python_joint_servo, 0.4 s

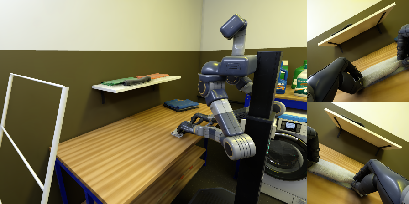R joints 14 -53 -17 114 -37 17 32, 323 -79 837, 63 25 -74, 77 -3 64, 0, tips 19 34 125, 21 50 126, 4 47 126, -13 47 122, -28 49 109. L joints -34 -43 -14 113 -104 -40 118, 318 78 837, 64 -20 -74, -76 -9 -64, 2, tips 15 -33 124, 21 -50 125, 4 -49 126, -13 -49 122, -27 -49 109. Torso joints 580. Base. Camera -224 986 1354, 64 -72 -28, -75 -66 -3
right.servo_j([0.239, -0.928, -0.304, 1.982, -0.651, 0.292, 0.553])
right.gripper.move(0.000)
right.move_thumb(0.019, 0.034, 0.125)
right.move_index(0.021, 0.050, 0.126)
right.move_middle(0.004, 0.047, 0.126)
right.move_ring(-0.013, 0.047, 0.122)
right.move_little(-0.028, 0.049, 0.109)
left.servo_j([-0.591, -0.751, -0.243, 1.968, -1.822, -0.697, 2.063])
left.gripper.move(0.002)
left.move_thumb(0.015, -0.033, 0.124)
left.move_index(0.021, -0.050, 0.125)
left.move_middle(0.004, -0.049, 0.126)
left.move_ring(-0.013, -0.049, 0.122)
left.move_little(-0.027, -0.049, 0.109)
torso.move(0.580)
base.move(0.000, 0.000, 0.000)

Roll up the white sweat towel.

right.servo_j([0.227, -0.940, -0.305, 2.000, -0.653, 0.267, 0.556])
right.gripper.move(0.025)
right.move_thumb(0.016, 0.020, 0.126)
right.move_index(0.022, 0.076, 0.129)
right.move_middle(0.003, 0.078, 0.129)
right.move_ring(-0.015, 0.078, 0.125)
right.move_little(-0.031, 0.077, 0.112)
left.servo_j([-0.583, -0.763, -0.254, 1.980, -1.805, -0.694, 2.042])
left.gripper.move(0.025)
left.move_thumb(0.015, -0.019, 0.126)
left.move_index(0.022, -0.075, 0.129)
left.move_middle(0.004, -0.079, 0.129)
left.move_ring(-0.015, -0.077, 0.125)
left.move_little(-0.031, -0.078, 0.111)
